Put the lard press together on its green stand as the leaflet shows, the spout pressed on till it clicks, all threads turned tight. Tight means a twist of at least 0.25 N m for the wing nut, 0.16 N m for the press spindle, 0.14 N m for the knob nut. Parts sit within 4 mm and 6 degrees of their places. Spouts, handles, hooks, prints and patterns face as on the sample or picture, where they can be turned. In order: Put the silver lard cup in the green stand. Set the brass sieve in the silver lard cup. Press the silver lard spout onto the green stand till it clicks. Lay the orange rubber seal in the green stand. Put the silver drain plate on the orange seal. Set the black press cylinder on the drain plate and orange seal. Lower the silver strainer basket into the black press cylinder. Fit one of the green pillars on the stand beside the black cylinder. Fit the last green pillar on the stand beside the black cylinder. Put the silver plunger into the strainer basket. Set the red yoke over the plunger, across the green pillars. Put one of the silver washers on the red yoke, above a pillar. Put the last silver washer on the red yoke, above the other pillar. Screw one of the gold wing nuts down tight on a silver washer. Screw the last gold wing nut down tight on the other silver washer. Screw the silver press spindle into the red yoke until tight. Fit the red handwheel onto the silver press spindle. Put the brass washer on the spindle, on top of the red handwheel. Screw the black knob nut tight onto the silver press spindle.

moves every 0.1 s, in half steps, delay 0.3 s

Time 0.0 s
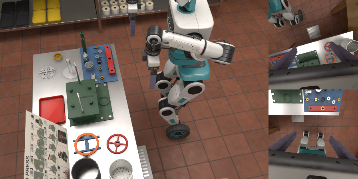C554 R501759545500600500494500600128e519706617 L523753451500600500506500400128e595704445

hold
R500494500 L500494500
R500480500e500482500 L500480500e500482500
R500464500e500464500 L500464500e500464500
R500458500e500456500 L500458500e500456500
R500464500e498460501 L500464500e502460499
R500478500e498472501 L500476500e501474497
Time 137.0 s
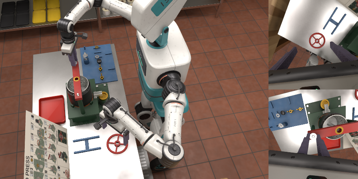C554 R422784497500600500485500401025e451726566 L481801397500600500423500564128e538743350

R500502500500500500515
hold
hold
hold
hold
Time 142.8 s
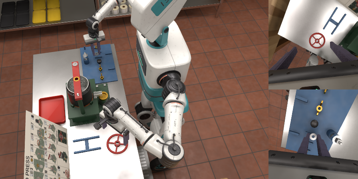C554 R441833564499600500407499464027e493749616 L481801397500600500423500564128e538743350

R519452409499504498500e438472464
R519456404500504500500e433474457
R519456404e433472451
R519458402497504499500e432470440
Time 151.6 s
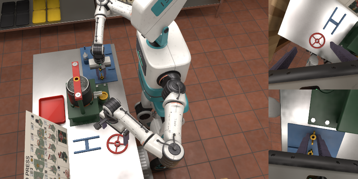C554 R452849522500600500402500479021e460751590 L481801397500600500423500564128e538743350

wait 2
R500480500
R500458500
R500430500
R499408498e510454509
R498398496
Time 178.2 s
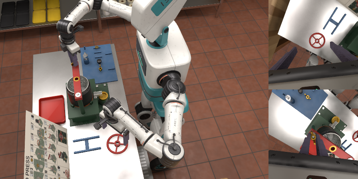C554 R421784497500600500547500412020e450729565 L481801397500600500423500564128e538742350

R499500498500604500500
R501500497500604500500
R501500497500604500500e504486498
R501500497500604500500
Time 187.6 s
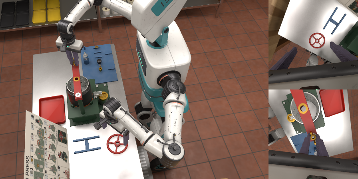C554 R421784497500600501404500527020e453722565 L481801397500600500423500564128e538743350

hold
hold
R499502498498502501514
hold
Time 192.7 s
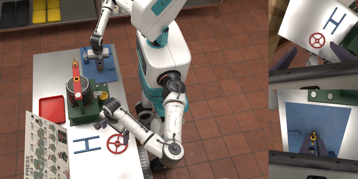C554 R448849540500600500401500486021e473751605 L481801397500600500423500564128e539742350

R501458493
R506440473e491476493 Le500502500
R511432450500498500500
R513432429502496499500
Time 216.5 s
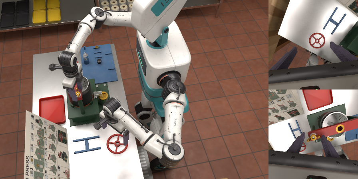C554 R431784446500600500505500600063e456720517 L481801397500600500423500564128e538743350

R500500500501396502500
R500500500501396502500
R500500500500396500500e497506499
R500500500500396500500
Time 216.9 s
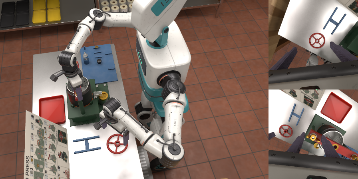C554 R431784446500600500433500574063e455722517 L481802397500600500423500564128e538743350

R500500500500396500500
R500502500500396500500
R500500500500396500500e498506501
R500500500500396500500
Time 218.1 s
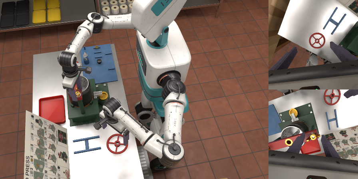C554 R432784446500600500496500400063e453728516 L481801397500600500423500564128e538743350

R498500501500400500460e499502498
R500500500500414500460
R500500500500436500460
R500500500499464498460
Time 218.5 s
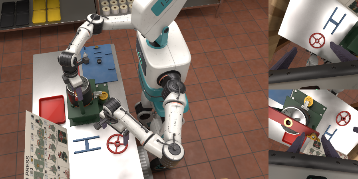C554 R432784446500600500568500426063e453730516 L481801397500600500423500564128e538743350

R500500500500488500480
R498500501
hold
hold
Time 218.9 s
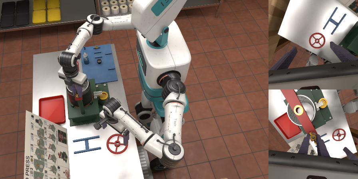C554 R432784446500600500591500459022e453730516 L481801397500600500423500564128e538743350

hold
R498500501500526500500
R498500501500554500500e502492504
R498500501500578500500
R498500501500596500500
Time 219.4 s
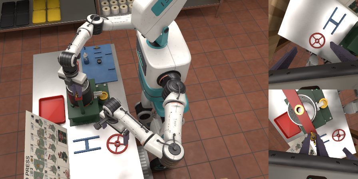C554 R432784446500600500588500452020e453730516 L481801397500600500423500564128e538743350

R498500501500604500500e502494504
R498500501500604500500
R498500501500604500500
R498500501500604500500e503490501
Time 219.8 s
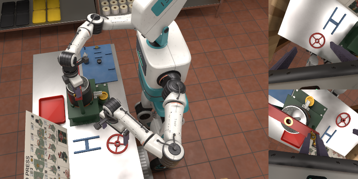C554 R432784446500600500539500408020e453729517 L481801397500600500423500564128e538743350

R499500498500604500500
R499500498500606500500
R499500498500606500500e503488497
R499500498500604500500
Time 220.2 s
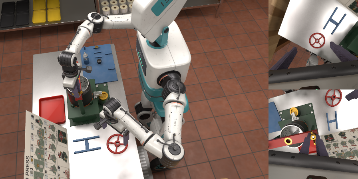C554 R432784446500600500463500407020e453727517 L481801397500600500423500564128e538743350

R497500499500604500500
R497500499500604500500
R497500499500606500500e504490498
R497500499500606500500
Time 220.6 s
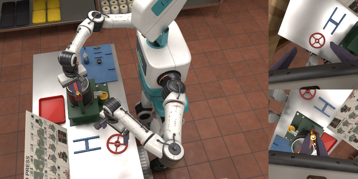C554 R432784446500600500408500460020e454726517 L481801397500600500423500564128e538743350

R497500499500604500500e505486498
R497500499500604500500
R497500499500606500500
R497500499500606500500e505488498
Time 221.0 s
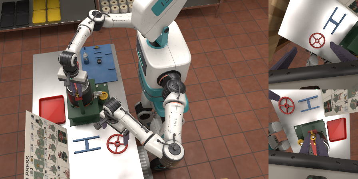C554 R432784446500600500407500537020e454724517 L481801397500600500423500564128e538743350

R497500499500604500500
R497500499500604500500
R497500499500604500500e507486497
R497500499500606500500
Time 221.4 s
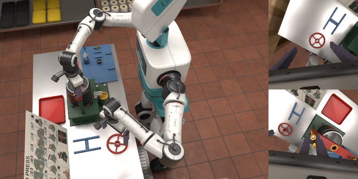C554 R432784446500600500461500592020e455721517 L481801397500600500423500564128e538743350

R497500499500606500500
R497500499500604500500e508486494
R497500499500604500500
R497500499500606500500
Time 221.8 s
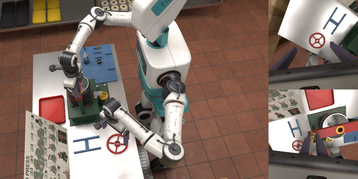C554 R432784446500600500537500593020e456719517 L481801397500600500423500564128e538743350

R498500501500606500500e508484494
R498500501500602500500
R498500501500586500500
R498500501500566500540e507490495
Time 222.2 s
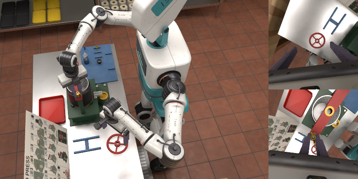C554 R432784446500600500592500539020e458716516 L481801397500600500423500564128e538743350

R498500501500538500540
R498500501500516500540
R500500500500504500531
hold
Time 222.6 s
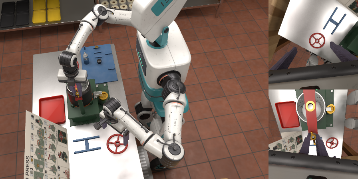C554 R432784446500600500600500491032e460714516 L481801397500600500423500564128e538743350

hold
hold
hold
hold
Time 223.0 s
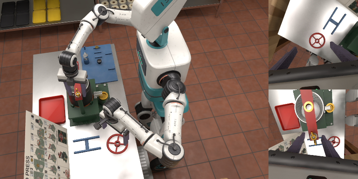C554 R432784446500600500599500489063e460714516 L481801397500600500423500564128e538743350

R500502500500474500500
R500502500500444500500
R500500500500420500500e493510499
R500500500500402500500
R500500500500394500500e494510501
R498500501500392500500
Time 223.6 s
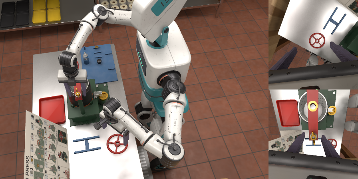C554 R432784446500600500599500517063e459715516 L481801397500600500423500564128e538743350

R500500500500392500500
R500500500500392500500
R500500500500392500500e495510498
R500500500500392500500
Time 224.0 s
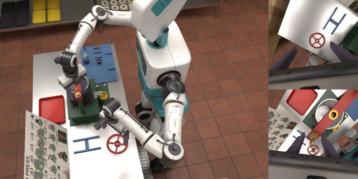C554 R432784446500600500557500582063e457719517 L481801397500600500423500564128e538743350

R500500500501392502500
R500500500501392502500e497508497
R500500500500392500500
R500500500500392500500
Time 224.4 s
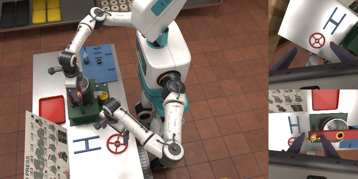C554 R432784446500600500479500598063e455721517 L481801397500600500423500564128e538743350

R500500500500392500500e497510497
R500500500500392500500
R500500500500392500500
R500500500500392500500e497508499
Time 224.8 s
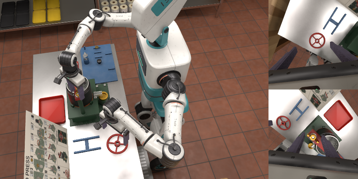C554 R432784446500600500414500551063e454724517 L481801397500600500423500564128e538743350

R500502500501392502500
R500500500501390502500
R500500500500390500500e498504496
R500500500500392500500
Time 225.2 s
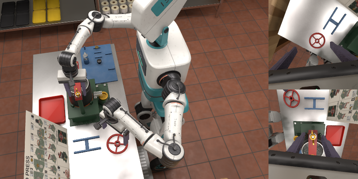C554 R431784446500600500404500473063e454726517 L481801397500600500423500564128e538743350

R500500500500392500500
R500500500500392500500
R499500498500392500500e500504500
R500500500500392500500
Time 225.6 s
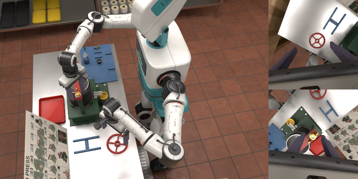C554 R432784446500600500455500411063e453728517 L481801397500600500423500564128e538743350

R500500500500392500500
R500500500500396500460e499506503
R500500500500412500460
R500500500500432500460
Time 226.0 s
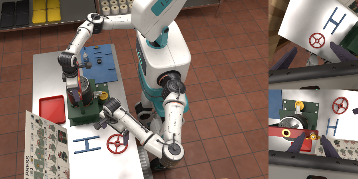C554 R432784446500600500534500406063e453730516 L481801397500600500423500564128e538743350

R500500500500462500500
R500500500
hold
R500500500500500500460
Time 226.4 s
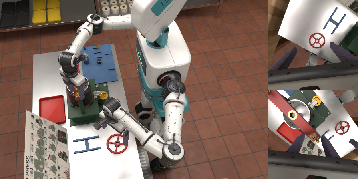C554 R432784446500600500581500442063e453730516 L481801397500600500423500564128e538743350

R498500501500500500477
hold
hold
R498500501500526500500
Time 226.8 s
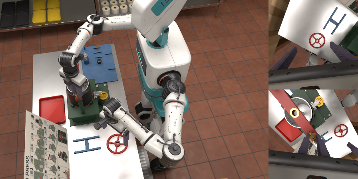C554 R432784445500600500583500444020e453730516 L481801397500600500423500564128e538743350

R498500501500554500504e502494504
R498500501500578500500
R498500501500596500500
R500500500500604500500e503490501
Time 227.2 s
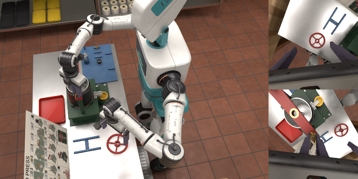C554 R432784445500600500574500433020e453730516 L481801397500600500423500564128e538743350

R500500500500604500500
R500500500500604500500
R500500500500604500500e502492499
R500500500500604500500
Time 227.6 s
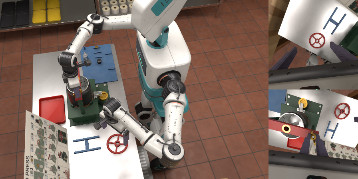C554 R432784446500600500512500401020e453728517 L481801397500600500423500564128e538743350

R499500498500604500500
R499500498500606500500e504490498
R499500498500606500500
R499500498500604500500
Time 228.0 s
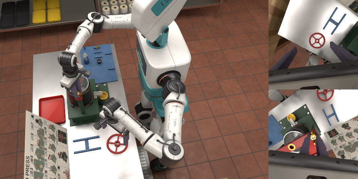C554 R432784446500600500438500421020e453727517 L481801397500600500423500564128e538743350

R499500498500600500500e504488498
R499500498500586500500
R497500497500566500500
R497500497500538500500
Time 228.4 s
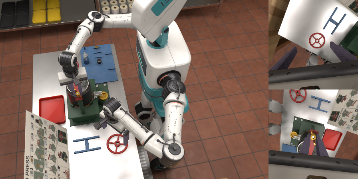C554 R432784446500600500401500488020e454725517 L481801397500600500423500564128e538743350

R497500499
hold
hold
R497500499500508500500
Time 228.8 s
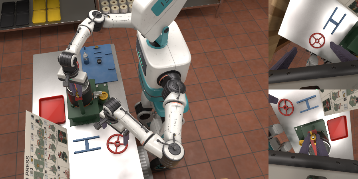C554 R432784446500600500404500527020e454725517 L481801397500600500423500564128e538743350

R497500499500514500500
hold
hold
R497500499500504500514
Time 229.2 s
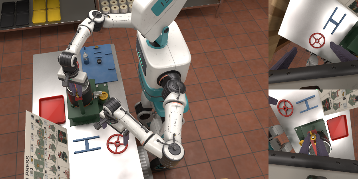C554 R432784446500600500404500529020e454725517 L481801397500600500423500564128e538743350

hold
hold
hold
hold
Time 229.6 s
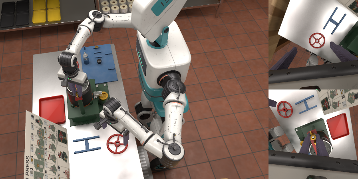C554 R432784446500600500405500532021e454725517 L481801397500600500423500564128e538743350

hold
hold
R500482500
R501462502
R503448507500498500500
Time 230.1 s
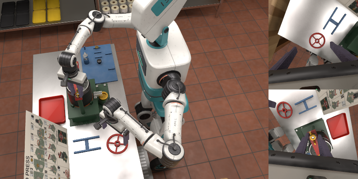C554 R431784446500600500406500533034e454725517 L481801397500600500423500564128e538743350

R506448519500492500514e507468516
R510472544500484500500
R516500567500476500500
R520520585500468500500
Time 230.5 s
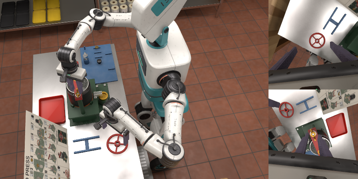C554 R432774447500600500405500531034e456720518 L481802397500600500423500564128e538743350

R523528593500464500500
R525530596502464499500e486512602
R523532599501464497500e494514601
R519532599501462497500
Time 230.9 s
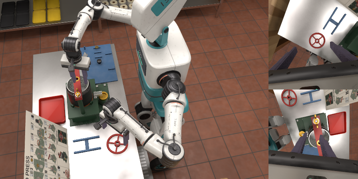C554 R436777465499600499400499509048e451720538 L481801397500600500423500564128e539743350

R513532599502462499500
R506530600502464499500
R502530600502464499500
R496530600501464497500e527528591
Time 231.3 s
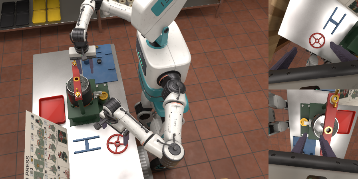C554 R440784486499600499402499481048e451724560 L481801397500600500423500564128e539743350

R489530601502464499500e534524588
R482530599502464499500
R477528597502464499500
R472528595502466499500
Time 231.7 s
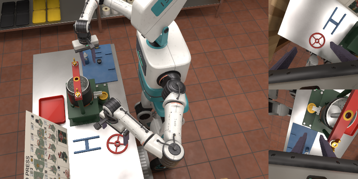C554 R440790508500600500411500455048e456731581 L481801397500600500423500564128e539743350

R467528595500466500500
R465528594500466500500
R465528594501466502500
R466534591503466501500e541516539
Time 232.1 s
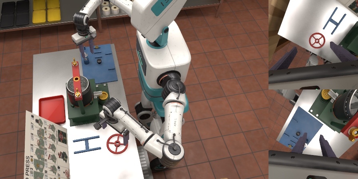C554 R434797529500600499426500433048e466738597 L481801397500600500423500564128e539743350

R468542586502468499500e535514530
R472560567500476500500e527518523
R481576547501484502500
R491568524501492502500
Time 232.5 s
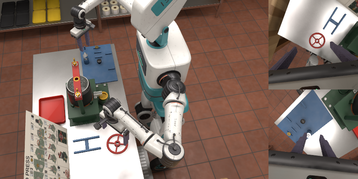C554 R427804549501600500445500417048e475743606 L481801397500600500423500564128e539743350

R499548507
R500524500
hold
hold
